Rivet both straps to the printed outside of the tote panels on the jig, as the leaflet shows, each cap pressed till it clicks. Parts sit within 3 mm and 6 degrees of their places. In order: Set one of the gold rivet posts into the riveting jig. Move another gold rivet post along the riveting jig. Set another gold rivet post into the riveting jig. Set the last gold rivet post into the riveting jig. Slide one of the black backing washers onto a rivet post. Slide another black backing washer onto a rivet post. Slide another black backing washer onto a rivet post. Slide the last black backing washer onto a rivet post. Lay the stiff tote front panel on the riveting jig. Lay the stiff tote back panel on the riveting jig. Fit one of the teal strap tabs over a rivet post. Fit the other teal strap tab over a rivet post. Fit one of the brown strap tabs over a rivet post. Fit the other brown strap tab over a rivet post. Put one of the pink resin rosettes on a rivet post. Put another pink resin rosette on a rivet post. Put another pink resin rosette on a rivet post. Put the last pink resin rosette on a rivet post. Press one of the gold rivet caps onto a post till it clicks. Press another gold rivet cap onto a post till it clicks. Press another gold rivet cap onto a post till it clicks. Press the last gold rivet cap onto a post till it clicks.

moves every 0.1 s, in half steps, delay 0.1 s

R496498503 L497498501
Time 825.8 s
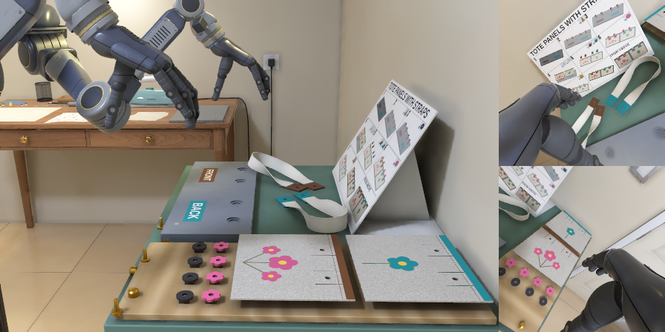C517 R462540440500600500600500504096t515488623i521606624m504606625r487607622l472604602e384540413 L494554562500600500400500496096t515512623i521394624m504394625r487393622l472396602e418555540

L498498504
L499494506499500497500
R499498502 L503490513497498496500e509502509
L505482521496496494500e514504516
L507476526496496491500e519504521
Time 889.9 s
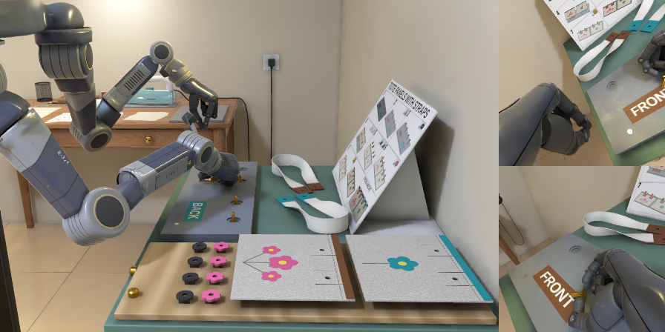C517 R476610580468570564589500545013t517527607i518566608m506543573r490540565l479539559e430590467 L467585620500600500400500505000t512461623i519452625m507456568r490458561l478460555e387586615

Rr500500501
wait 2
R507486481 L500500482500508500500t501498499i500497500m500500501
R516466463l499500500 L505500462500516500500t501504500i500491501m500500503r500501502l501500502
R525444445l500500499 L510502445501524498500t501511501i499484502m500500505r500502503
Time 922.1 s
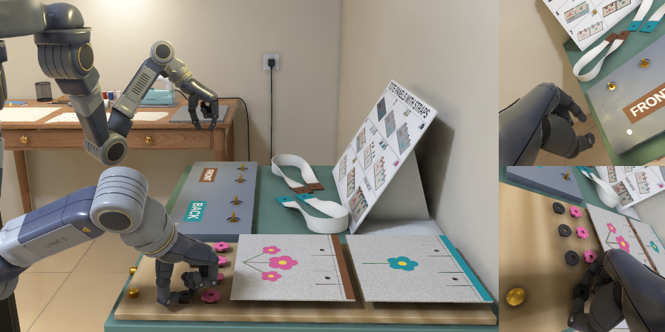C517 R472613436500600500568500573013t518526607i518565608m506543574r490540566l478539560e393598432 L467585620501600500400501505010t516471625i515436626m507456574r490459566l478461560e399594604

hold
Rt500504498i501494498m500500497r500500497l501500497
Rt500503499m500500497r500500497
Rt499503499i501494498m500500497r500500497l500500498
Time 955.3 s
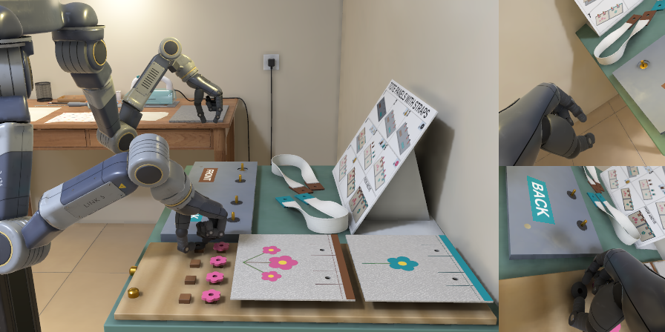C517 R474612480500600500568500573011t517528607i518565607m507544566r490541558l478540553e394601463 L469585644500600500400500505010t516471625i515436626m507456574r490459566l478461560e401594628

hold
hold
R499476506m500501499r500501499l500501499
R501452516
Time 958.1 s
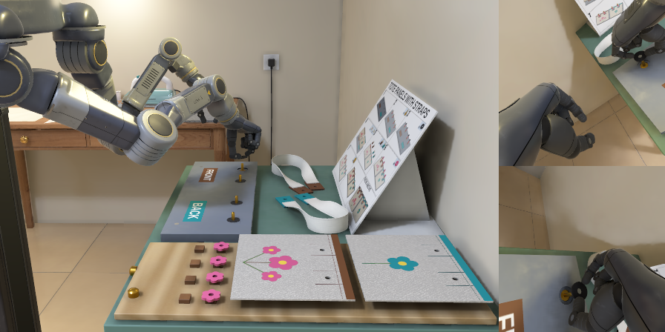C517 R495605603508599491568500573012t517528607i518564607m507545562r489543556l478542551e447566514 L469585644500600500400500505010t516471625i515436626m507456574r490459566l478461560e401594628

hold
hold
R494504495
R490510493
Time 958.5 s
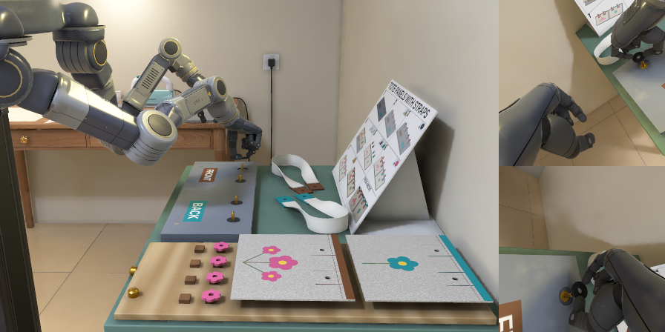C517 R496606603509599492568500573011t517529606i517565609m507545562r489543556l478542551e447566514 L469585644500600500400500505010t516471625i515436626m507456574r490459566l478461560e401594628

R492514494
R497516496
R499518497e501500498
R499520497
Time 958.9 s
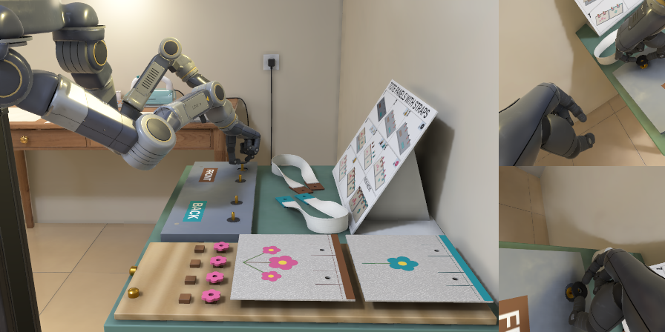C517 R495609602509599492568500573011t517529606i517565609m507545562r489543556l478542551e446568513 L469585644500600500400500505010t516471625i515436626m507456574r490459566l478461560e401594628

R500518496
R499516497
R498508499
R496500500t500502499i501495498
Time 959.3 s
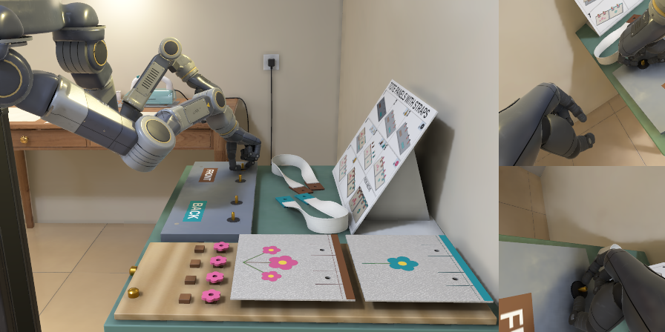C517 R495613602509599492568500573011t517529606i517565609m507545562r489543556l478542551e446569513 L469585644500600500400500505010t516471625i515436626m507456574r490459566l478461560e401594628

Rt500501500i500498500
Rt500499500i500501500
Rt500498500i500503500
Rt500496501i500504500
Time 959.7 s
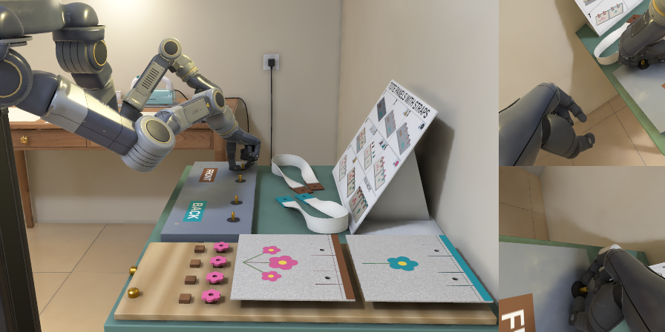C517 R495613602509599492568500573012t517528606i517565608m507545562r489543556l478542551e445569513 L469585644500600500400500505010t516471625i515436626m507456574r490459566l478461560e401594628

Rt499495500i499506500
Ri499506500m500499505r500500503l501498503
Ri499505500m500498507r500499504l500499503
Rm500499509r501498507l501498506
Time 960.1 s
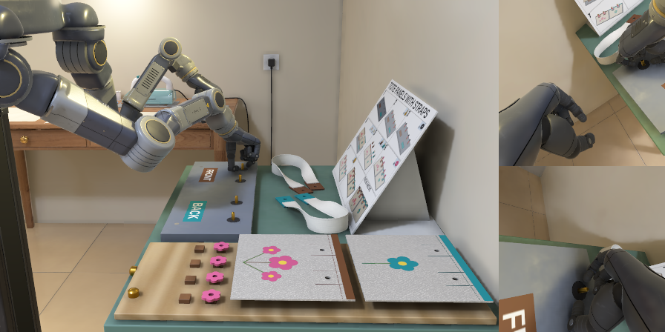C517 R495613602509599492568500573019t516523606i517571608m507544565r489542557l478541552e445569513 L469585644500600500400500505010t516471625i515436626m507456574r490459566l478461560e401594628

Rr500500504l500499503
R498498499m499501504r500500504
Rr500500502l500500502
Rr500500502
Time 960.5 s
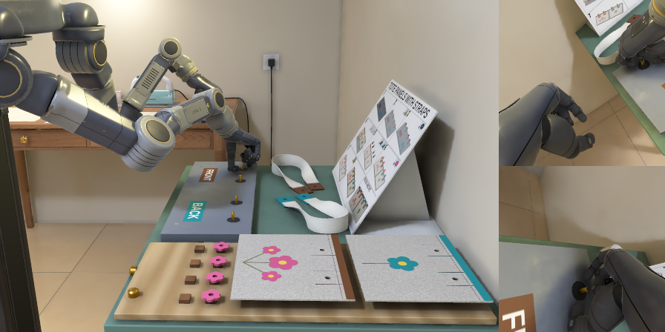C517 R495613602509599492568500573020t516523606i517572608m506543573r490541563l478540556e445569513 L469585644500600500400500505010t516471625i515436626m507456574r490459566l478461560e401594628

Rm500500501r500500502
Ri500499500l501500502
Rr500499501
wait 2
R496480498i500499500
R496462500
